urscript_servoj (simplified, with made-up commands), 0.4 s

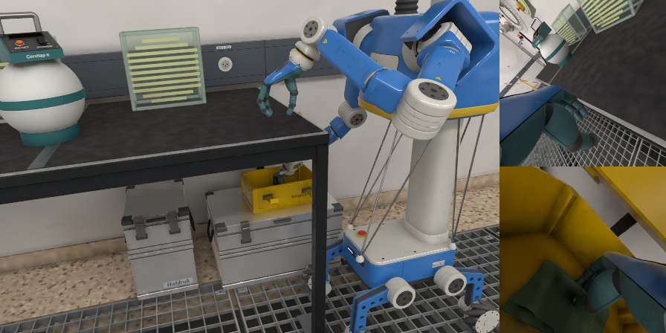R joints -11 20 2 65 -22 -48 93, 307 -514 356, 0 0 -100, 20 -98 0, 19, tips 15 31 124, 21 64 125, 4 65 125. L joints 50 55 -30 128 61 -90 42, 502 117 919, 1 0 -100, -90 43 -1, 38, tips 15 -20 124, 21 -73 125, 4 -73 125. Torso joints 473. Base. Camera 818 1095 1172, -21 -90 -37, -97 25 -6
right: servoj([-0.2005, 0.3487, 0.0295, 1.1278, -0.3867, -0.8319, 1.6257])
right: rq_move(205)
right: set_thumb([0.015, 0.031, 0.124])
right: set_index([0.021, 0.064, 0.125])
right: set_middle([0.004, 0.065, 0.125])
left: servoj([0.8693, 0.9618, -0.5197, 2.2391, 1.0602, -1.5645, 0.7313])
left: rq_move(154)
left: set_thumb([0.015, -0.020, 0.124])
left: set_index([0.021, -0.073, 0.125])
left: set_middle([0.004, -0.073, 0.125])
set_torso([0.473])
set_base([0.000, 0.000, 0.0000])

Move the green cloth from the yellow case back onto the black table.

right: rq_move(255)
right: set_thumb([0.017, 0.046, 0.119])
right: set_index([0.021, 0.051, 0.121])
right: set_middle([0.004, 0.059, 0.123])
